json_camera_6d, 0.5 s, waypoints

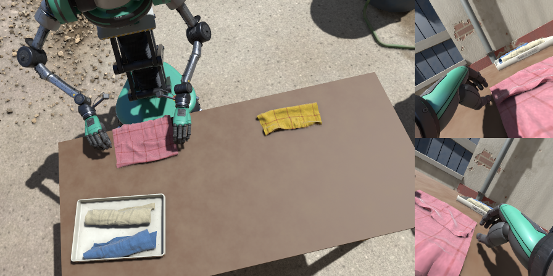R -430 26 1470, 44 79 43, 16 40 -90, 20, tips 15 29 125, 21 64 126, 4 64 125, -13 64 122, -27 67 110. L -131 6 1458, -9 90 42, -6 -43 90, 20, tips 15 -29 125, 21 -64 125, 4 -65 125, -12 -64 122, -27 -67 109. Base. Camera 2154, -7 -42 -91
{"right": {"position": [-0.430, 0.026, 1.470], "rotation": [0.885, -0.463, -0.047, 0.162, 0.402, -0.901], "gripper": 0.020, "thumb": [0.015, 0.029, 0.125], "index": [0.021, 0.064, 0.126], "middle": [0.004, 0.064, 0.125], "ring": [-0.013, 0.064, 0.122], "little": [-0.027, 0.067, 0.110]}, "left": {"position": [-0.131, 0.006, 1.458], "rotation": [-0.995, -0.056, -0.088, -0.056, -0.429, 0.902], "gripper": 0.020, "thumb": [0.015, -0.029, 0.125], "index": [0.021, -0.064, 0.125], "middle": [0.004, -0.065, 0.125], "ring": [-0.012, -0.064, 0.122], "little": [-0.027, -0.067, 0.109]}, "base": [0.000, 0.000, 0.000]}

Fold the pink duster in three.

{"right": {"position": [-0.438, 0.023, 1.466], "rotation": [0.885, -0.463, -0.047, 0.162, 0.402, -0.901], "gripper": 0.020, "thumb": [0.015, 0.029, 0.125], "index": [0.021, 0.064, 0.126], "middle": [0.004, 0.064, 0.125], "ring": [-0.013, 0.064, 0.122], "little": [-0.028, 0.066, 0.110]}, "left": {"position": [-0.126, -0.001, 1.454], "rotation": [-0.995, -0.052, -0.083, -0.052, -0.437, 0.898], "gripper": 0.020, "thumb": [0.015, -0.029, 0.124], "index": [0.021, -0.065, 0.126], "middle": [0.004, -0.065, 0.125], "ring": [-0.012, -0.065, 0.122], "little": [-0.027, -0.067, 0.109]}, "base": [0.000, 0.000, 0.000]}
